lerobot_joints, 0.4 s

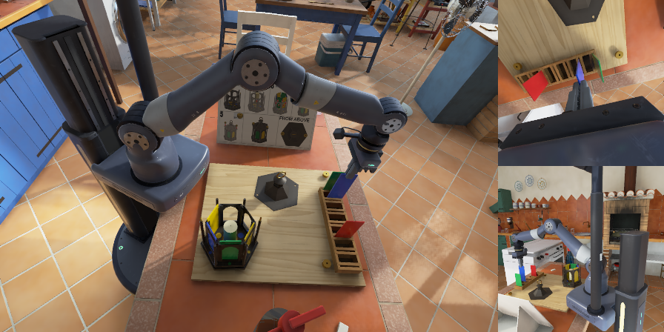R joints -22 57 43 0 79 -4, 631 230 195, 0 0 -100, -43 90 1, 2. Torso joints 483. Base. Camera 521 -353 748, -24 61 -75, 89 45 8
{"j1.pos": -21.8, "j2.pos": 57.2, "j3.pos": 43.3, "j4.pos": 0.3, "j5.pos": 79.4, "j6.pos": -3.7, "grip.pos": 2, "t1.pos": 483.4, "forward.pos": 0.0, "left.pos": 0.0, "turn_left.pos": 0.0}

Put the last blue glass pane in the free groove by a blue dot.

{"j1.pos": -21.2, "j2.pos": 54.9, "j3.pos": 46.7, "j4.pos": 0.3, "j5.pos": 78.5, "j6.pos": -2.3, "grip.pos": 0, "t1.pos": 483.4, "forward.pos": 0.0, "left.pos": 0.0, "turn_left.pos": 0.0}
